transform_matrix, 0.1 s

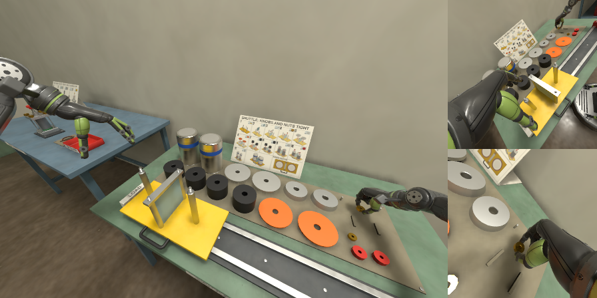R 494 -587 51, 2 0 -100, 100 -5 2, 11, tips 15 28 124, 15 65 125, 6 44 64, -10 41 57, -22 41 52. L 474 334 374, -19 -15 -97, -64 77 1, 96, tips 15 12 123, 21 -106 124, 4 -106 125, -13 -107 122, -28 -104 102. Base. Head 0 34. Camera 111 -1 617, 82 0 -57, 0 -100 0
right matrix: 0.054 0.998 0.016 0.494 0.999 -0.054 -0.004 -0.587 -0.003 0.016 -1.000 0.051; gripper: 0.011; thumb: 0.015 0.028 0.124; index: 0.015 0.065 0.125; middle: 0.006 0.044 0.064; ring: -0.010 0.041 0.057; little: -0.022 0.041 0.052
left matrix: -0.745 -0.641 -0.187 0.474 -0.623 0.768 -0.149 0.334 0.239 0.005 -0.971 0.374; gripper: 0.096; thumb: 0.015 0.012 0.123; index: 0.021 -0.106 0.124; middle: 0.004 -0.106 0.125; ring: -0.013 -0.107 0.122; little: -0.028 -0.104 0.102
base: 0.000 0.000 0.000
head: 0.001 0.600

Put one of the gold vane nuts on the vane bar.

right matrix: -0.050 0.999 0.016 0.491 0.999 0.050 -0.002 -0.542 -0.003 0.015 -1.000 0.069; gripper: 0.000; thumb: 0.015 0.038 0.122; index: 0.016 0.055 0.122; middle: 0.006 0.044 0.063; ring: -0.011 0.042 0.056; little: -0.021 0.041 0.052
left matrix: -0.745 -0.641 -0.186 0.474 -0.623 0.768 -0.150 0.334 0.239 0.004 -0.971 0.374
head: 0.003 0.600
